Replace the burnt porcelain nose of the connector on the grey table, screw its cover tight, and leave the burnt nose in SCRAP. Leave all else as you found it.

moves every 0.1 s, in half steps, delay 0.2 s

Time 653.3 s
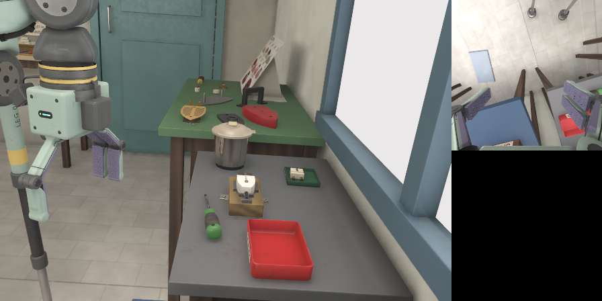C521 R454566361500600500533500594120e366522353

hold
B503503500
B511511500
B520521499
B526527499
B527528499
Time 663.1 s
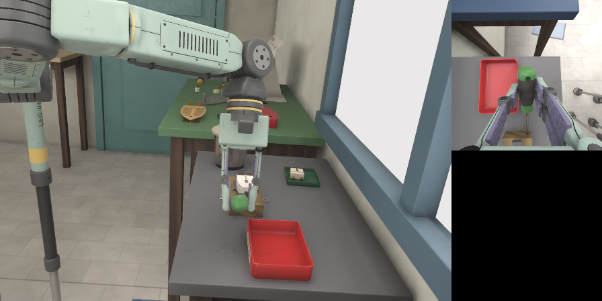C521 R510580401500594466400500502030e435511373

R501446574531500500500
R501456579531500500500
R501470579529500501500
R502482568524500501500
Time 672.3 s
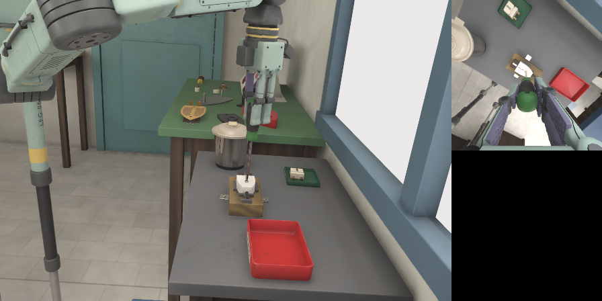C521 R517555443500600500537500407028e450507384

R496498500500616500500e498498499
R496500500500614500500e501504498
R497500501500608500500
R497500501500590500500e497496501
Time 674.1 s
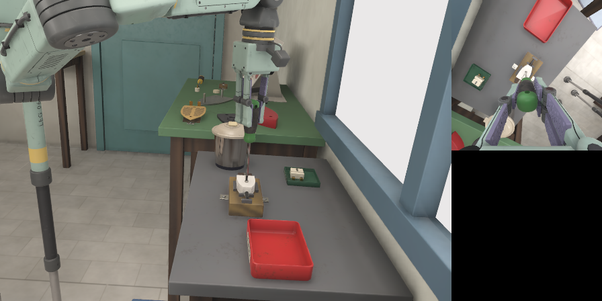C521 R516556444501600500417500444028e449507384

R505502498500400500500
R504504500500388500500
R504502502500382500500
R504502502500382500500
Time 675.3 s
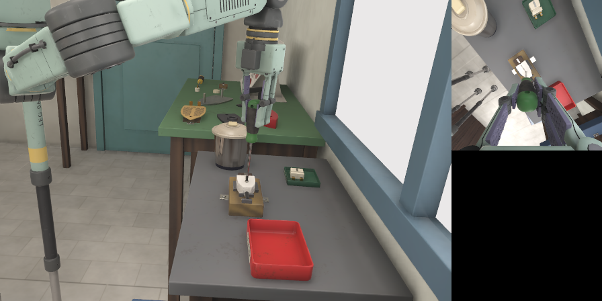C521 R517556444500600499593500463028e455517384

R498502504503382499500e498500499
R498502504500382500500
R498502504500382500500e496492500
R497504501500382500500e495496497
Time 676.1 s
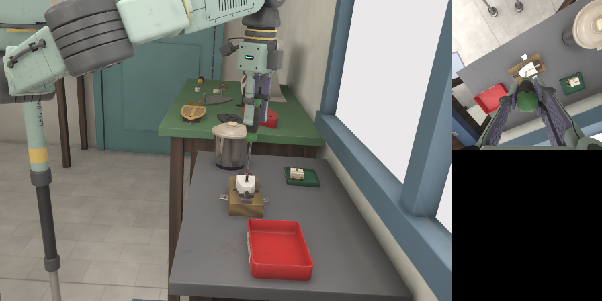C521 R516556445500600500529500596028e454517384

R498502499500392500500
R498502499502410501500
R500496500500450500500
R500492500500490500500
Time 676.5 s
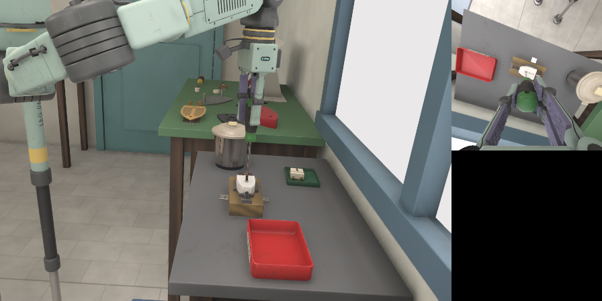C521 R516556445500600500453500588028e455520383

R502492501500536500500
R502494501500572500500
R502498501500596500500
R501500503500610500500
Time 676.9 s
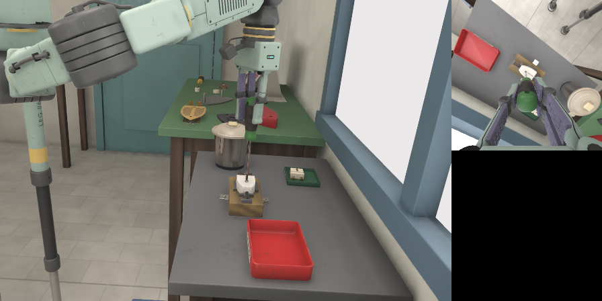C521 R516555445500600500454500589028e455518383

R504500502500616500500
R504500502500616500500
R504498500501618498500e490478502
R503498499501618498500
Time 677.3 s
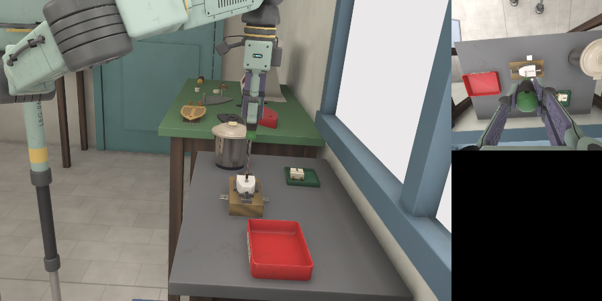C521 R517555445499600500529501596028e453512384

R504500497501616498500
R502500496500618500500e491478505
R502500496502620501500e496492500
R502500496502620501500e501504498
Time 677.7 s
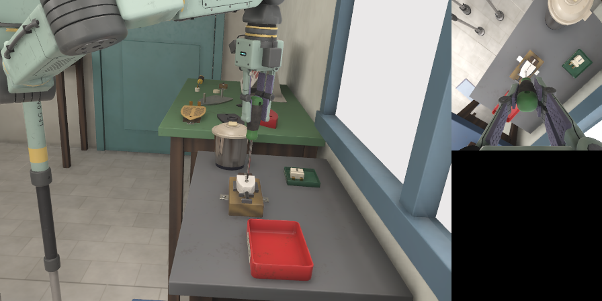C521 R517555445500600500585500553028e451509385

R502500496500616500500e501504498
R501500498500614500500e497496501
R499498497500618500500e498500499
R498500495500618500500e496498498
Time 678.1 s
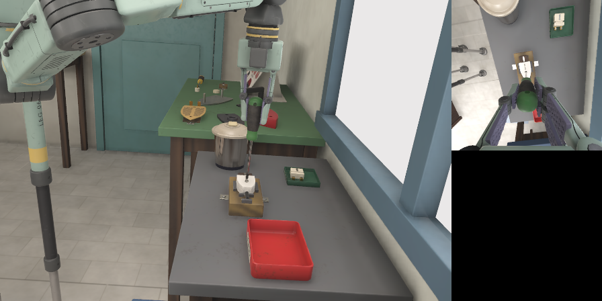C521 R518555444500600500593500464028e451508385

R497500496500616500500e500506496
R499500497500618500500
R498500499500618500500e500500500
R496500498500618500500e496496500
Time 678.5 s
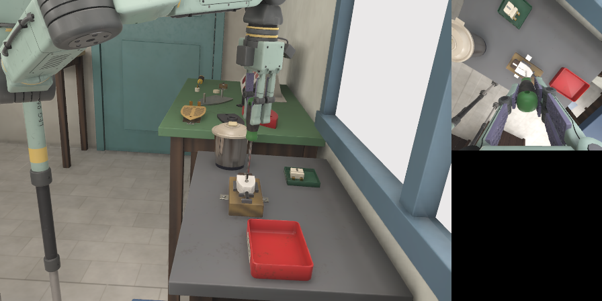C521 R517555444500600500546500411028e450508384

R496500500500616500500e496500498
R496498498500618500500e502508496
R497500501500608500500
R497502501500590500500e496490503
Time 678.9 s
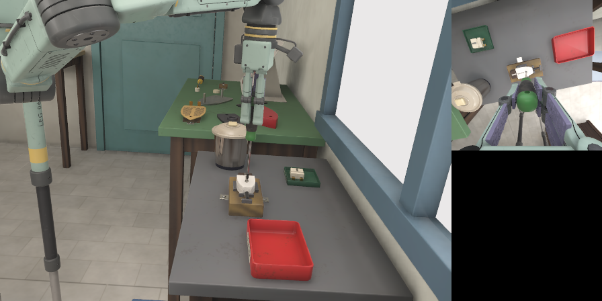C521 R517555443500600500466500406028e449507384

R497500501500554500500
hold
hold
hold
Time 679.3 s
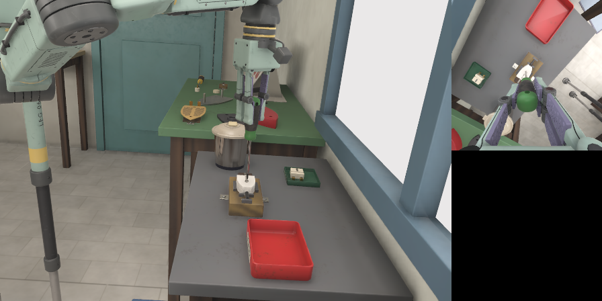C521 R516555444501600500418500443028e449506384

R500502500
R500504500
R500508500
R500508500
R500506500
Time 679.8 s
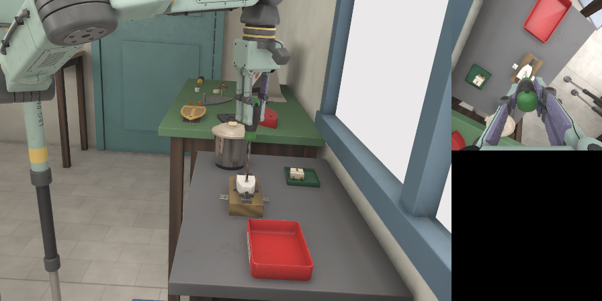C521 R516555444500600500417500444028e449506384

hold
hold
R501504498500466500500
R503502499500430500500
R505502498500400500500
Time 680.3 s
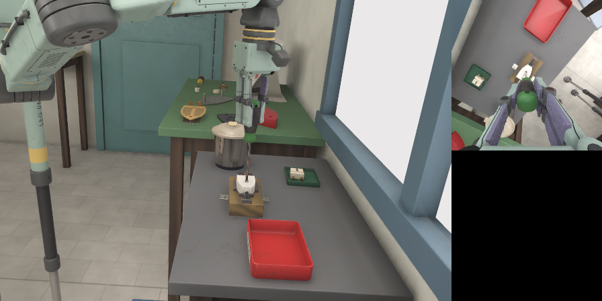C521 R516556444500600500417500444028e449507384

R504502500500388500500
R504502500500384500500
R504502502500382500500
R504502502500378500500
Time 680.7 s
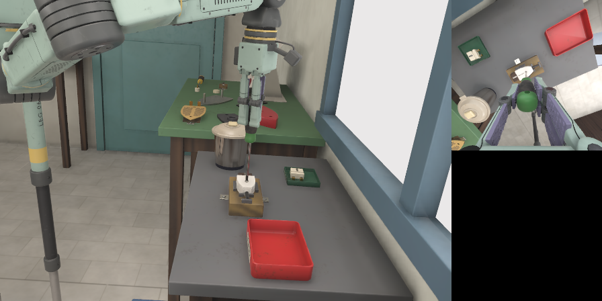C521 R517556443500600500473500404028e452514383

R504502502501382498500e504510500
R504502502501382498500
R503502504500382500500e502500501
R503504504500382500500e502500501
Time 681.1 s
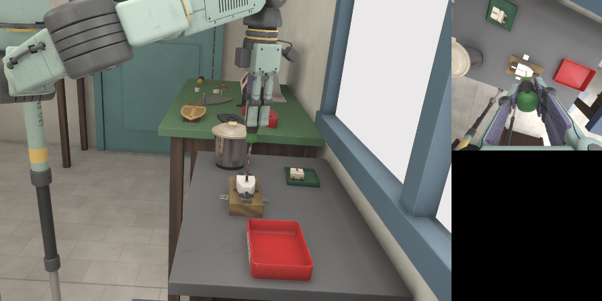C521 R517556444500600500545500411028e454517383

R500502504501382498500
R500502504501382498500e498498499
R500502504500380500500
R498502504500382500500e502502501
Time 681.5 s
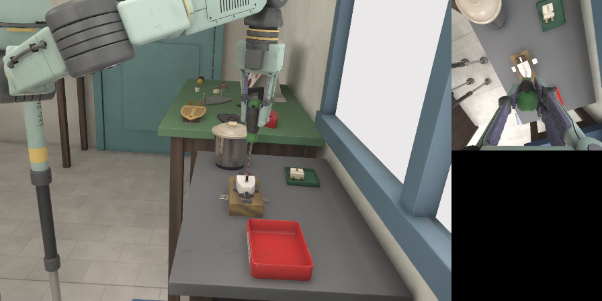C521 R517556444500600500599500483028e455517384

R499504502501380498500e496498498
R497502501503382499500
R497502501502382501500e497502496
R497502501500380500500e496498498
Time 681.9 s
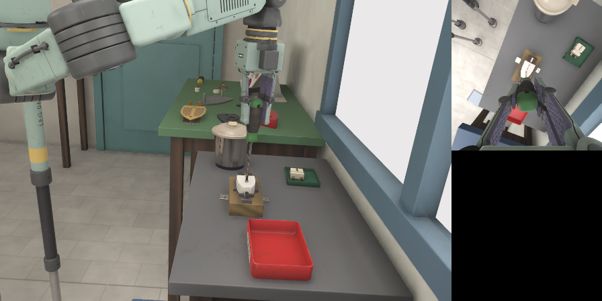C521 R517556445500600500585501553028e455517384

R497502501500382500500e496498498
R497502501501382498500e495496497
R498502499500384500500
R498502499500394500500
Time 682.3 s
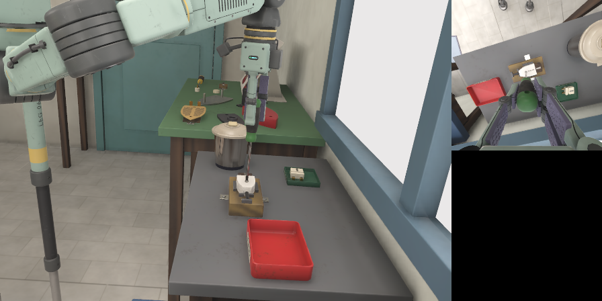C521 R516556445500600500518500598028e454517384

R498502499500410500500
R498496499502448501500
R500492500503490499500
R502492501500536500500
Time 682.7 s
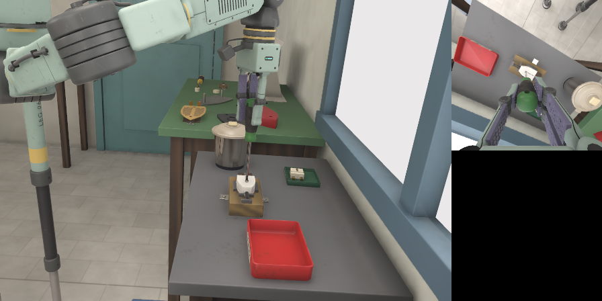C521 R516556445500600499443500582028e455520383

R502494501500570500500e492472503
R501498503500596500500
R502500501500612500500
R504500502500616500500
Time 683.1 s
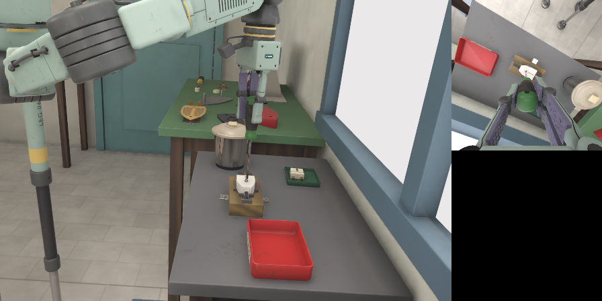C521 R516555445500600500469500595028e454516383

R504498500500616500500e493478505
R503498499500616500500
R503500499501616498500
R504500497500618500500e492482503
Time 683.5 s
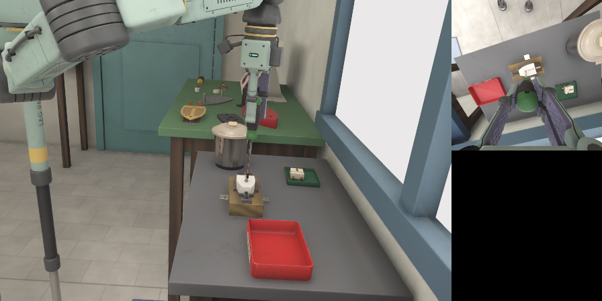C521 R517555445500600500548500588028e452510385

R504500497500616500500e497496501
R504500497500616500500e497496501
R502500496500616500500e498500499
R499498497500616500500e498498499
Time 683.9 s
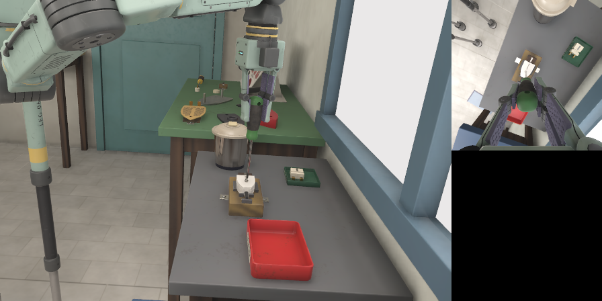C521 R517555445500600500594500533028e451508385

R499500497500616500500e500506496
R499500497500616500500
R500500496500618500500e499504497
R499500497500618500500e496498498
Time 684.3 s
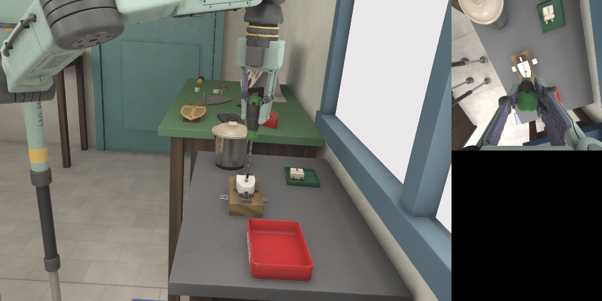C521 R517555444500600500589500455028e451508385

R498502499500616500500e502510496
R496498498500616500500e496496498
R496500498500616500500e494494499
R496498498500620500500e496498498
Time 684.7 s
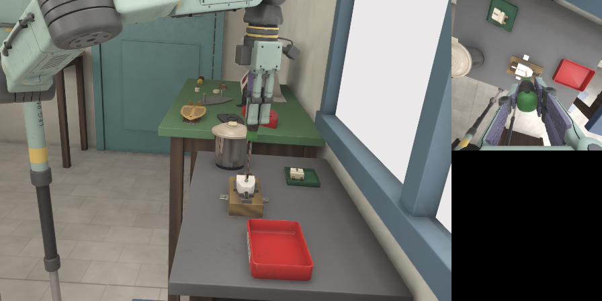C521 R517555444500600500526500403028e450508385

R497500501500614500500e501504498
R497500501500606500500
R497500501500588500500e501504498
R497500501500556500500e506516496
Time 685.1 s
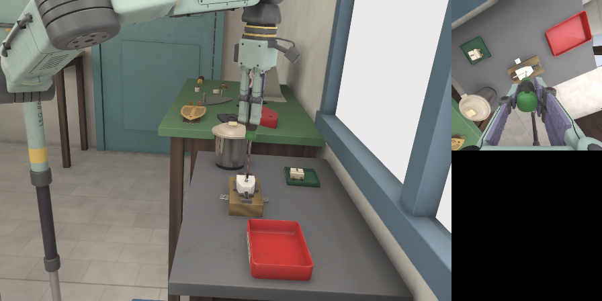C521 R517555443500600500440500420028e449507384

hold
hold
R500498500500500500500
hold
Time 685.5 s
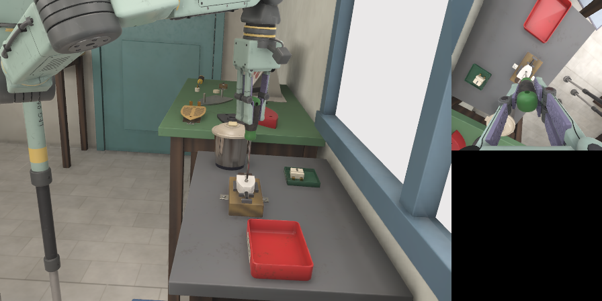C521 R516555444500600500417500444028e450509384

R500502500
R497506501
R497508501
R500508500
R500506500
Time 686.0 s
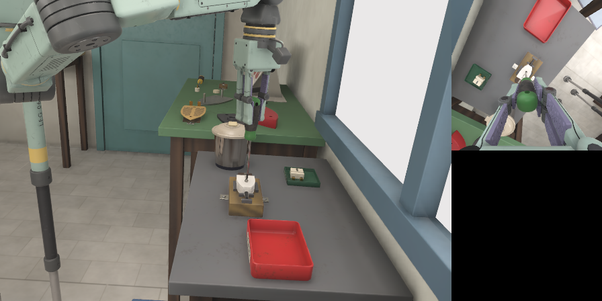C521 R516556444500600500417500444028e450509384

hold
hold
R503502499500466500500
R504502497500430500500
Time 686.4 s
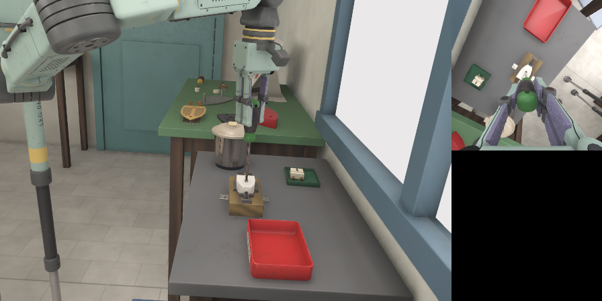C521 R516556444500600500417500444028e450509383

R504502497500402500500
R504502500500388500500
R504502502500384500500
R504502502500380500500e511520501
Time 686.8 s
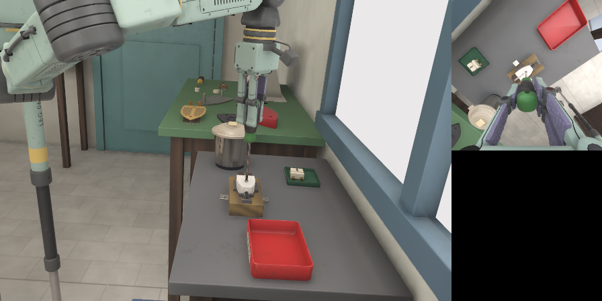C521 R516556443500600500454500411028e452514383

R504502502500378500500e504510500
R504502502500380500500
R504502502500382500500e502500501
R501502503500382500500
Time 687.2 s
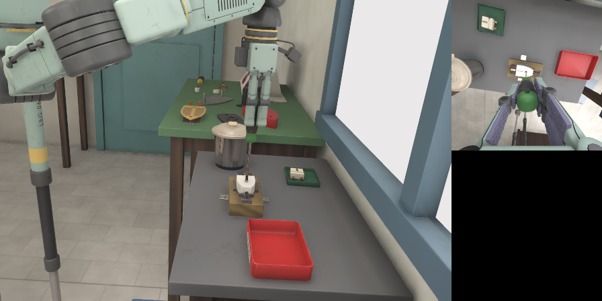C521 R517556444500600500536500407028e454518383

R501502503500382500500e497492501
R500502504500382500500e497494501
R501502503500382500500
R498502504500382500500e498498499
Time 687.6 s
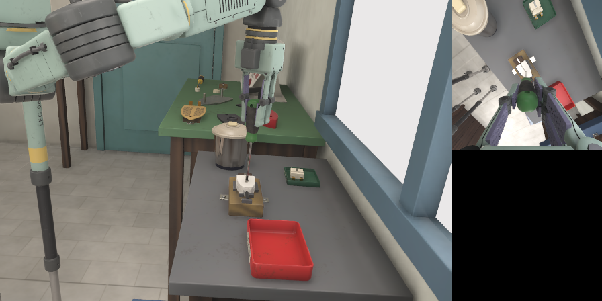C521 R517556444500600500589500453028e454517383

R498502504502380501500
R498502504500382500500e499504497
R498502504500382500500e496498498
R497502501500382500500
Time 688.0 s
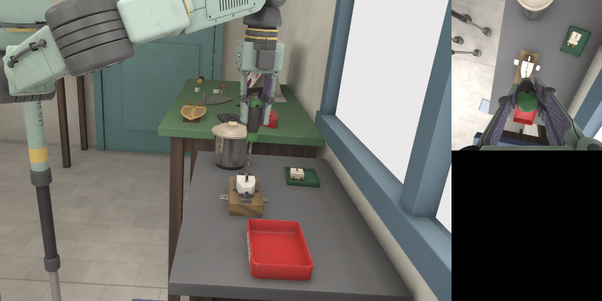C521 R517556445500600500594500534028e454517384

R497502501502382501500e497502496
R498502499502382501500e496496498
R497502501500380500500
R496502498500382500500
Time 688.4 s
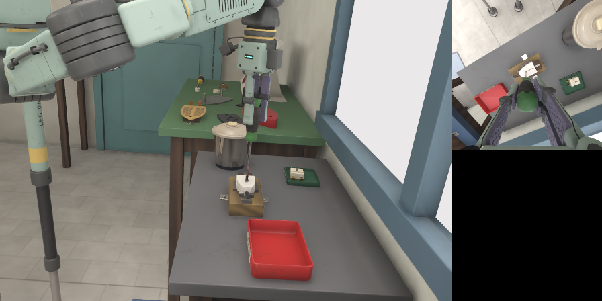C521 R516556445500600500529500596028e454517383

R498502499500392500500e499506497
R499502497502410501500e493492496
R498496499500450500500
R500492500500492500500
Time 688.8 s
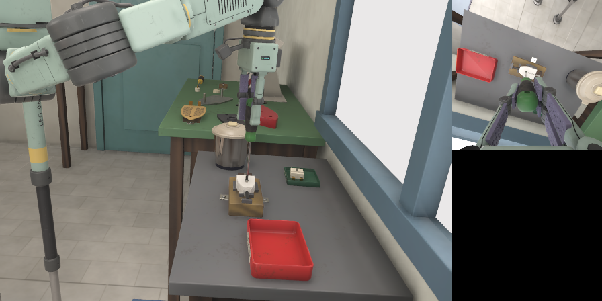C521 R516556445500600500452500588028e454518383

R501490503500536500500
R501494503500570500500
R502498501500596500500
R503500499500610500500
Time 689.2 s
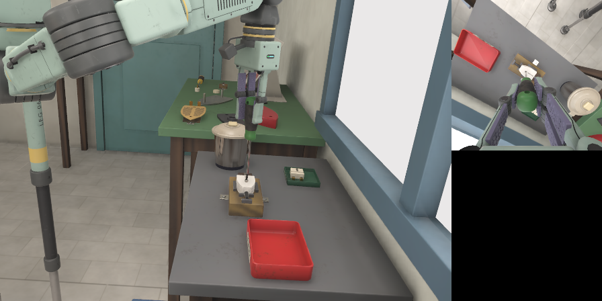C521 R516555445500600500455500589028e453515384

R504500500500614500500e492480503
R504500502500616500500
R504500502501616498500
R503498499501616498500e492482503
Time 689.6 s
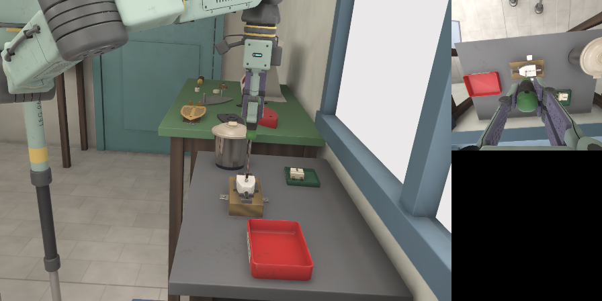C521 R516555445500600500520500598028e452511384

R502498496500618500500e496494500
R504500497502618501500e502504501
R504500497500618500500e500502500
R501500498500618500500e497496501
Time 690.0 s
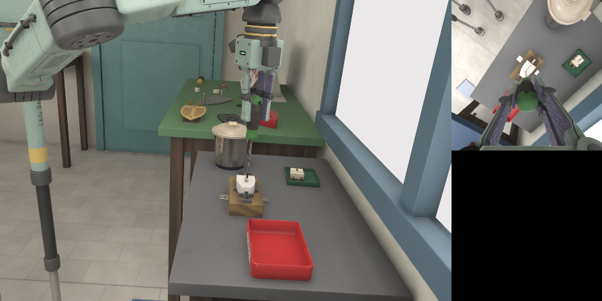C521 R517555445500600500590500544028e451508385

R500500496500616500500e498498499
R500500496500616500500e496498498
R499500497500616500500e502506496
R499500497500616500500
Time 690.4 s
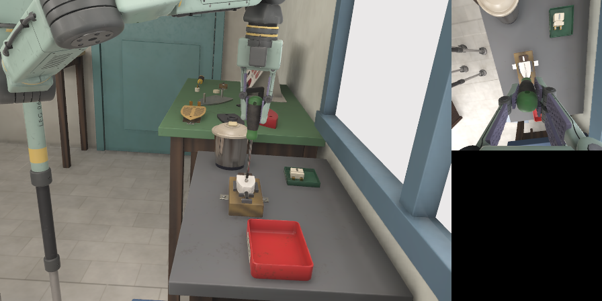C521 R517555444500600500593500463028e450507385

R499500497500618500500e499502497
R497498496500618500500e496498498
R498500499500618500500e502510496
R496500498500616500500e496498498
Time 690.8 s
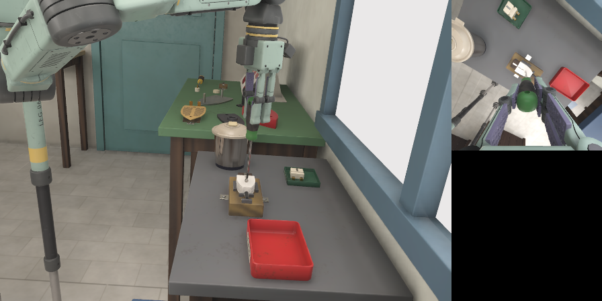C521 R517555444500600500536500407028e450508384

R496500500500618500500e496496500
R496500500500616500500e498498499
R497500501500606500500e501504498
R497500501500592500500
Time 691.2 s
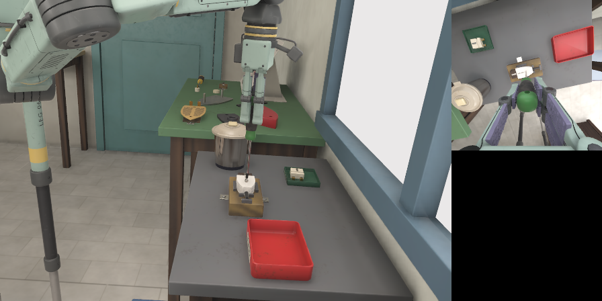C521 R516555443500600500457500410028e449507384

R498500499500554500500
R500498500500522500500
R500500500
hold
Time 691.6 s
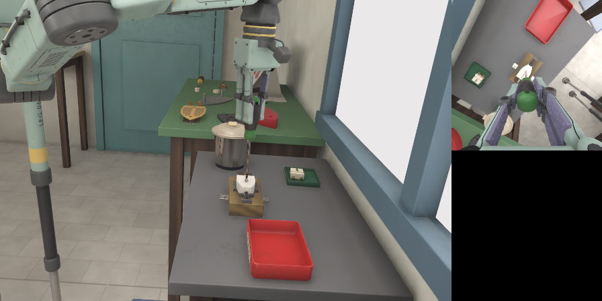C521 R516555444500600500417500444028e449506384

hold
hold
R500502500
R500506500
R500508500
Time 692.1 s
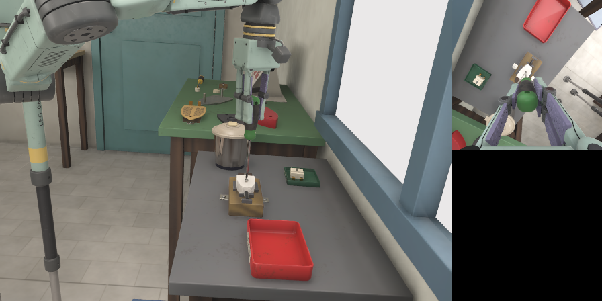C521 R516555444500600500417500444028e449506384

R500510500
hold
hold
R503502499500466500500
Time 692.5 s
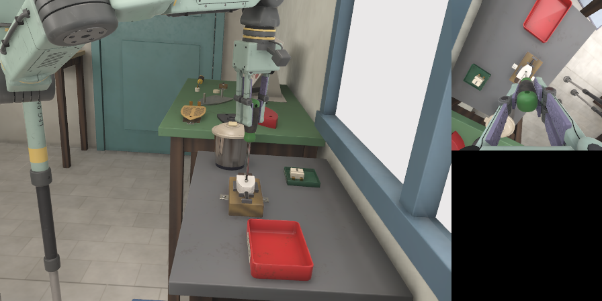C521 R516556444500600500417500444028e449506384

R504502497500430500500
R504502497500402500500
R504502500500388500500
R504502502500384500500e520542496
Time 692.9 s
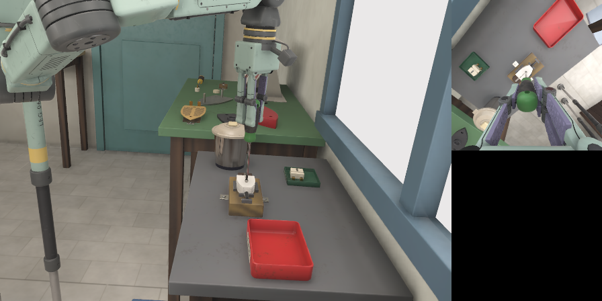C521 R516556443500600500438500421028e450508384

R504502502500382500500
R504502502500382500500e508522497
R504502502500382500500e502502501
R504502502500382500500
